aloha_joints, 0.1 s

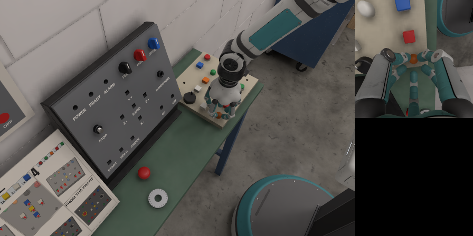R joints -12 37 114 0 30 -105, 528 97 39, 0 0 -100, -44 90 0, 32, tips 0 -24 146, 23 -7 146, 14 19 146, -14 19 146, -23 -7 147. Torso joints 774. Base. Camera 341 665 831, 30 -47 -83, -82 -58 4
[-0.202, 0.640, 1.983, 0.002, 0.519, -1.829, 0.20, 0.000, -0.024, 0.146, 0.023, -0.007, 0.146, 0.014, 0.019, 0.146, -0.014, 0.019, 0.146, -0.023, -0.007, 0.147, 0.774, 0.000, 0.000, 0.000]

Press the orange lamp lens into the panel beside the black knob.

[-0.202, 0.681, 1.973, 0.002, 0.486, -1.829, 0.20, 0.000, -0.023, 0.146, 0.023, -0.008, 0.146, 0.015, 0.019, 0.146, -0.014, 0.020, 0.146, -0.023, -0.007, 0.147, 0.774, 0.000, 0.000, 0.000]
